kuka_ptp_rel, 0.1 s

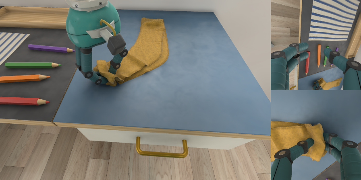R joints 71 30 -70 97 66 -88 -31, 402 -22 797, 1 -1 -100, -35 94 -1, 11, tips 0 -13 144, 12 15 146, -12 17 146. L joints 55 97 -63 135 -121 50 53, 400 310 906, 45 -12 -88, 85 -23 47, 32, tips 0 25 145, 12 -24 146, -12 -24 146. Torso joints 478. Base. Head -17 54. Camera 178 -22 1021, 56 -17 -81, -30 -96 0

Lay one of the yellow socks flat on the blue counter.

R: PTP_REL {A1 0.31, A2 -0.64, A3 -0.30, A4 -0.24, A5 -0.39, A6 -0.53, A7 1.03}
R: GRIP(27.5)
R: SET_thumb({thumb_x 0.0, thumb_y -7.1, thumb_z 0.1})
R: SET_index({index_x 0.0, index_y 6.2, index_z 0.1})
R: SET_middle({middle_x 0.0, middle_y 6.0, middle_z 0.0})
